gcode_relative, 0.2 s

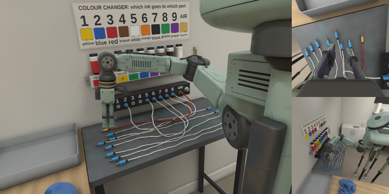R 647 274 98, 3 12 -99, 98 -22 0, 30. Base. Camera -10 360 416, 88 -35 -33, -40 -91 -8

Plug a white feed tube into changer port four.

G91 G1 X-5.3 Y18.8 Z-19.4 A-0.2 B0.1 C6.0 S29.8
